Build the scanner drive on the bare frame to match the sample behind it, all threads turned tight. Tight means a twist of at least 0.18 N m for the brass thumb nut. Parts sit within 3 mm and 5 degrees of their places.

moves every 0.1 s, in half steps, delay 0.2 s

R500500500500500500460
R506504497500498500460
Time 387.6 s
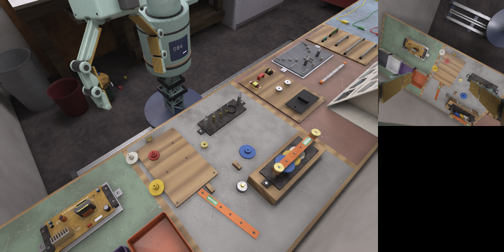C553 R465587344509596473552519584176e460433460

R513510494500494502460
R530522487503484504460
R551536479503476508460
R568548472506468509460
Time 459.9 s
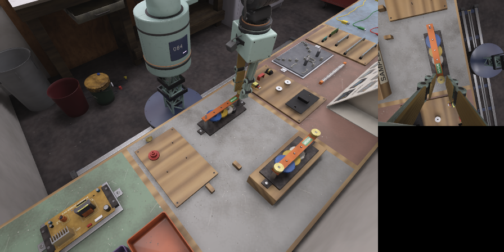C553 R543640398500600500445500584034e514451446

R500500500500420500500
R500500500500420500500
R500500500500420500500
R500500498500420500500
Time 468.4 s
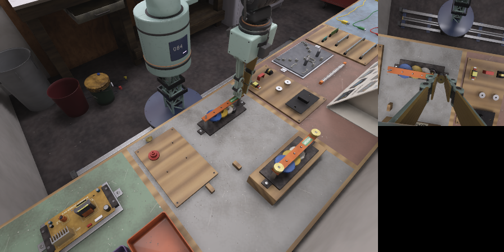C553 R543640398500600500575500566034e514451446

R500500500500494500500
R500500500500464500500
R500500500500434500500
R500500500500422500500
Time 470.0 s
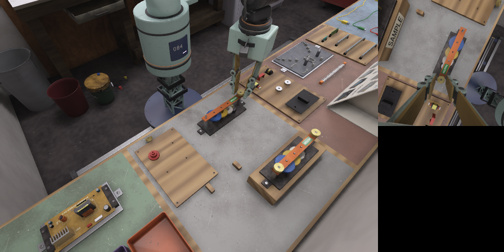C553 R543640398500600500410500543034e514451446

R500500500500420500500
R500500500500420500500
R500500500500420500500
R500500500500420500500
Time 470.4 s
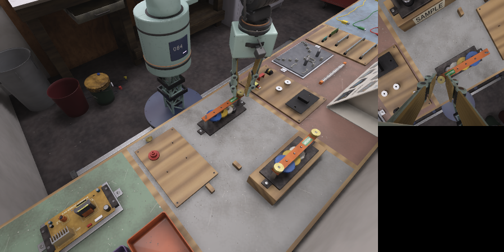C553 R543640398500600500402500482034e514451446

R500500500500420500500
R500500500500420500500
R500500500500420500500
R500500500500420500500
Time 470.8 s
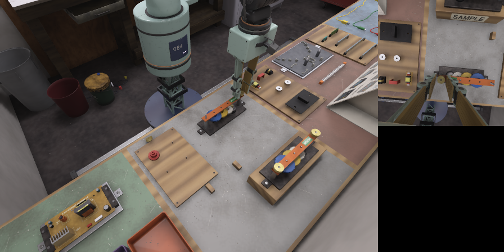C553 R543640398500600500430500428034e514451446

R500500500500420500500
R500500500500420500500
R500500500500420500500
R500500500500420500500
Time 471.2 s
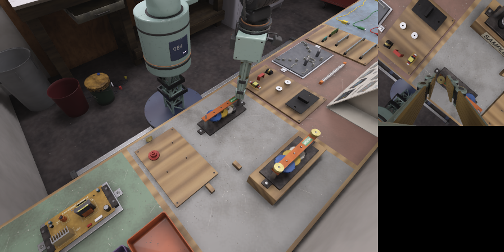C553 R544640398500600500493500400034e514451446

R500500500500420500500
R498500500498418500500
R498500500498420500500
R500500500500420500500
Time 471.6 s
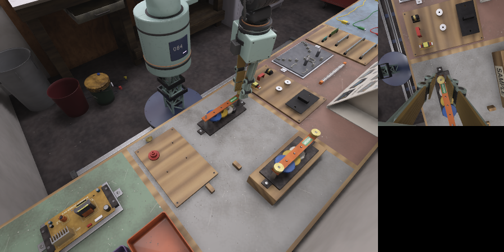C553 R543640398500600500546500411034e514451446

R502500498500420500500
R500500500500420500500
R500500500500420500500
R500500500500420500500
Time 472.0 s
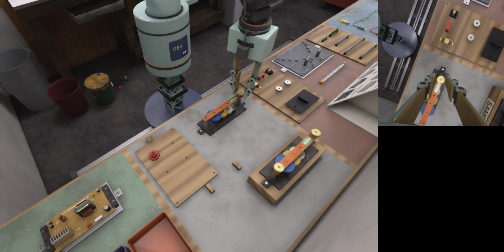C553 R543640398500600500592500461034e514451446

R500500500500420500500
R500500500500420500500
R500500500500426500500
R500500500500454500500
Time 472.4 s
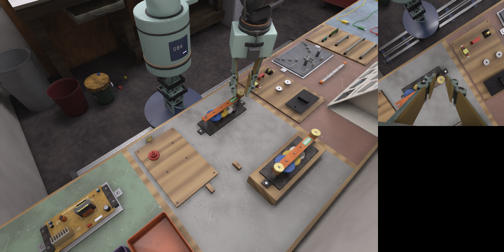C553 R543640397500600500599500514034e514451446

hold
hold
hold
R500500500500500500480
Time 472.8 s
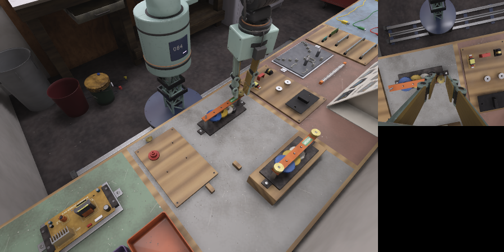C553 R543640397500600500594500534034e514451446

hold
hold
hold
hold
hold
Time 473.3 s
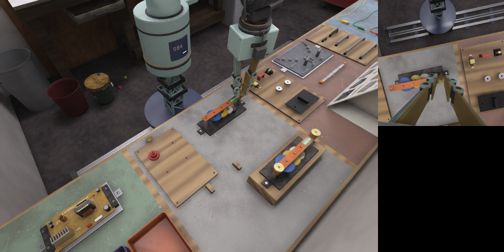C553 R543640397500600500594500534023e514451446

R500500500500506500500
R500500500500534500500
R500500500500562500500
R500500500500574500500
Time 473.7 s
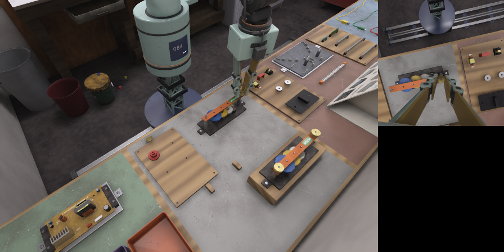C553 R543640397500600500599500517023e514451446

R500500500500576500500
R500500500500576500500
R500500500500576500500
R500500500500576500500
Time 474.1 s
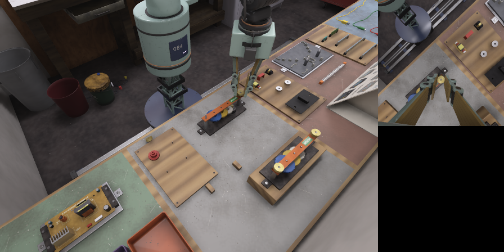C553 R543640397500600500591500460023e514451446

R500500500500576500500
R500500500500578500500
R502500500500578500500
R502500500500576500500
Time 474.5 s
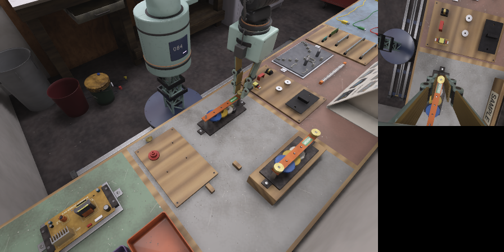C553 R543640398500600500553500415023e514451446

R502500500500576500500
R502500500500576500500
R502500500500576500500
R502500500500576500500
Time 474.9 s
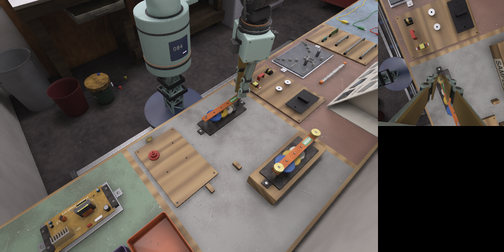C553 R543640398500600500497500400023e514451446

R502500500500576500500
R502500500500576500500
R502500498500576500500
R502500498500576500500
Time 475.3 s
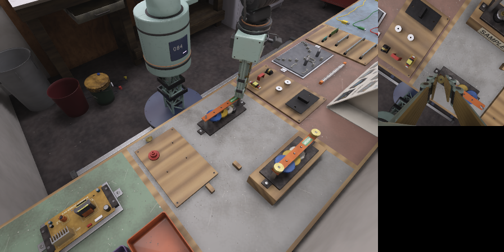C553 R543640398500600500448500415023e514451446

R502500498500576500500
R502500498500576500500
R502500498500576500500
R502500498498576500500
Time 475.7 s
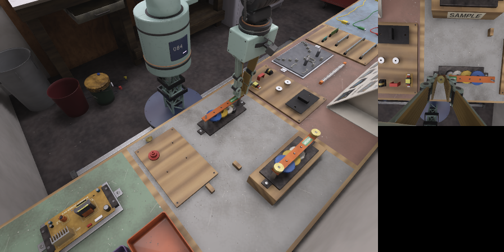C553 R543640398500600500409500458023e514452445

R500500498498576500500
R500500498500576500500
R500500498500576498500
R500500498500578500500
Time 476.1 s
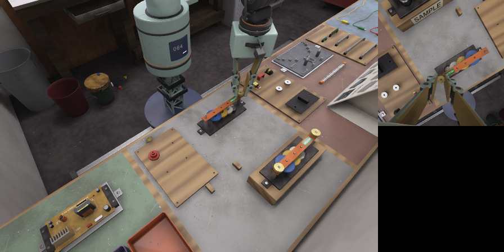C553 R543640398500600501402500521023e514452445

R500500500498580500500
R500500500500580500500
R500500500500580500500
R500500500500578500500
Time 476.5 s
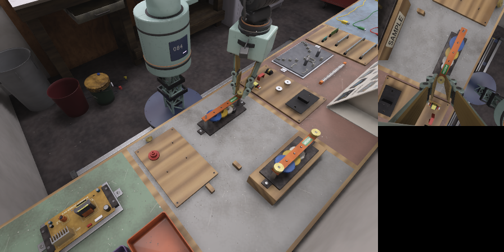C553 R543640398500600500426500567025e514451445

R502500500500578500500
R500500500500578500500
R500500500500578500500
R500500500500578500500
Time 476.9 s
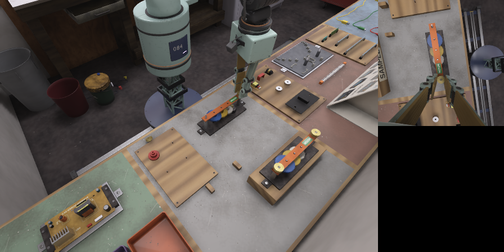C553 R543640398500600500476500597025e514452445

R500500500500572500500
R500500500500544500500
hold
R500500500500502500500
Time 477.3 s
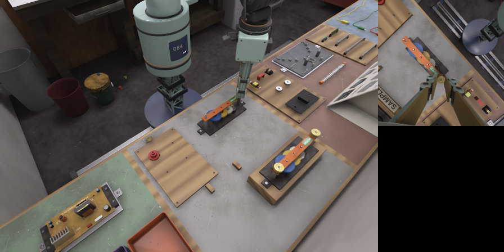C553 R543640398500600500525500597023e514452445

hold
hold
R500500500500532500500
R500500500500564500500
R500500500500578500500
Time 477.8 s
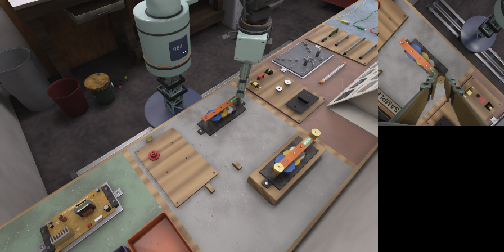C553 R543640398500600500534500594023e514451445

R500500500500574500500
R500500500500546500500
R500500500500516500500
hold
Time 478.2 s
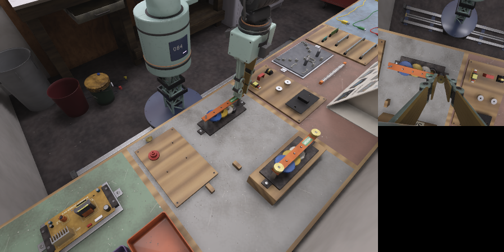C553 R543640398500600500574500567024e514451445

hold
R500500500500500500513
hold
hold
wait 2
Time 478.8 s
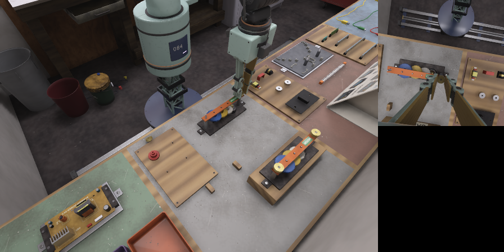C553 R543640398500600500574500567034e514451446

hold
R500490500500498500500
R500474500498494500500
R496468499496480499500
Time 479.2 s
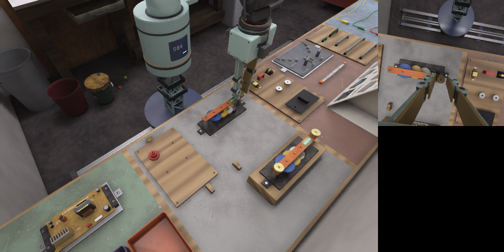C553 R543639398500600500574500567037e514451446

R491476495491458495500
R482486491489444496500
R472488489487442498500
R461494485486444499500
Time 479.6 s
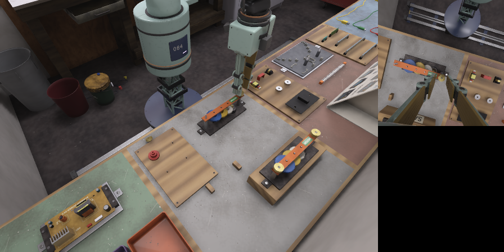C553 R542634397503600495557502582037e509446451

R448496481486446500500
R437500475487448504500
R426506471487450506500
R417508468487452508500
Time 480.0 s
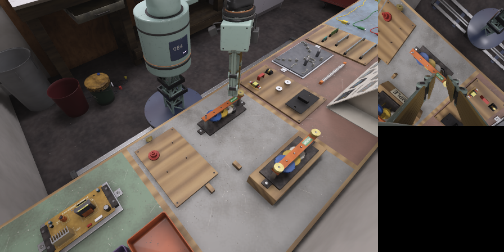C553 R530633392507599486513513598037e501444451

R415510468485454509500
R422512471486454511500
R426510472486452513500
R435508475486452513500
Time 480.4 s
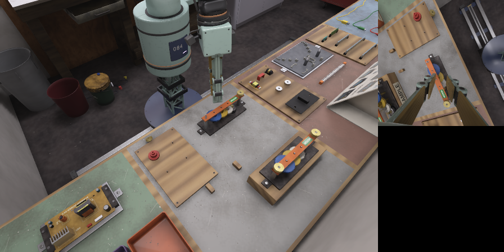C553 R513635386508597479477523595037e491444446

R439508476486454513500
R437506475488456514500
R432504471487456517500
R434504471485452519500
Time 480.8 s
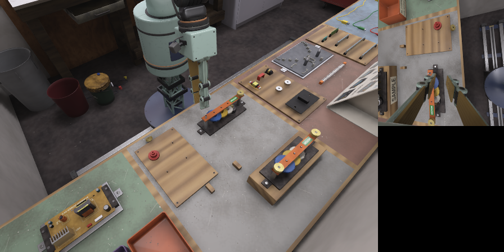C553 R500638381508596472443527578037e484445442

R430506472483450521500
R430508472483452519500
R430510472485452517500
R426512471486450515500
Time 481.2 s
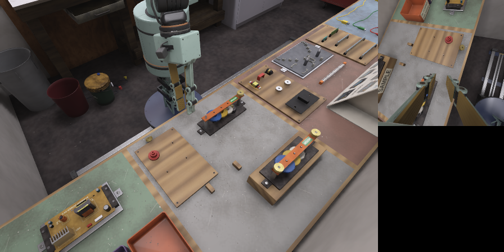C553 R487639376508593465419526552037e475447438

R417514470486452513500
R415514466484454513500
R419516470484450513500
R430516472482448511500
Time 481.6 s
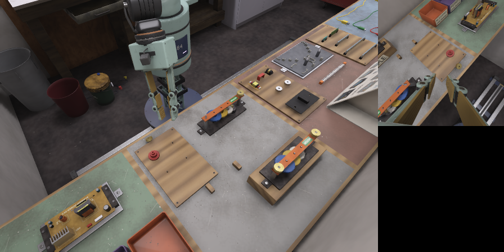C553 R468642369514590458403520510037e458451431

R443516478481446509500
R456516483481444509500
R467516488481442507500
R478516492481446505500
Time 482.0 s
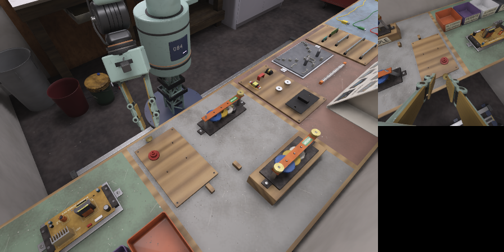C553 R456645364524586455405512472037e439458426

R489514496485458505500
R496510499490472502500
R498506500496488501500
hold
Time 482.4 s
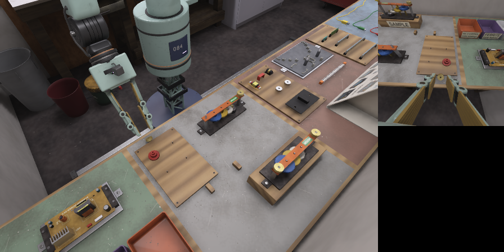C553 R452648362537582456422502438037e428464422

R502500500500500500500
hold
hold
R505508495495500497500
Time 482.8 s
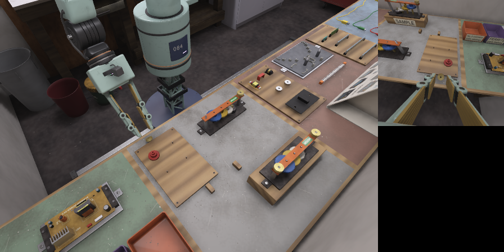C553 R452649362539582457424502435037e427464422

R510516490491500494500
R512522488491502494500
R510520490491502494500
R510518488
